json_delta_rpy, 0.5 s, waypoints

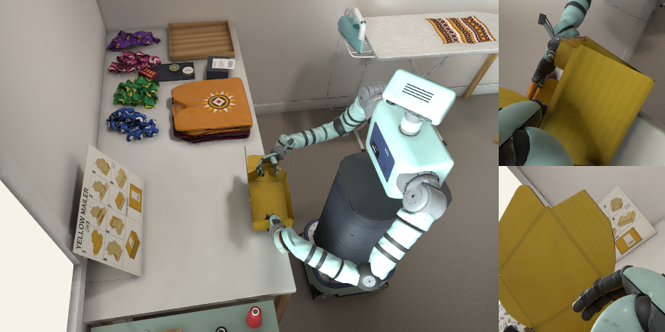R 474 -116 78, 9 100 4, 99 -9 10, 38, tips 14 14 104, 18 64 106, 4 64 105. L 514 99 24, 29 -21 -93, 14 97 -18, 11, tips 13 -30 104, 18 -54 105, 3 -53 105. Base. Camera 754 755 1368, -13 -57 -81, -99 16 4

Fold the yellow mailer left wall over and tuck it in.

{"right": {"position": {"x": 0.8, "y": 1.0, "z": -3.6}, "rotation": {"roll": -0.1, "pitch": 0.3, "yaw": 0.2}, "grip": 0.12, "thumb": {"thumb_x": 1.1, "thumb_y": 22.2, "thumb_z": -5.0}, "index": {"index_x": 0.0, "index_y": -15.8, "index_z": -3.0}, "middle": {"middle_x": -1.0, "middle_y": -7.8, "middle_z": -1.0}}, "left": {"position": {"x": 0.5, "y": 0.0, "z": -0.4}, "rotation": {"roll": 0.0, "pitch": 0.1, "yaw": 0.0}, "grip": 0.10, "thumb": {"thumb_x": 0.7, "thumb_y": -2.1, "thumb_z": -1.1}, "index": {"index_x": -0.1, "index_y": 0.9, "index_z": 0.0}, "middle": {"middle_x": 0.1, "middle_y": 1.3, "middle_z": -0.4}}, "base": {"forward": 0.1, "left": 0.1, "turn_left": 0.0}}
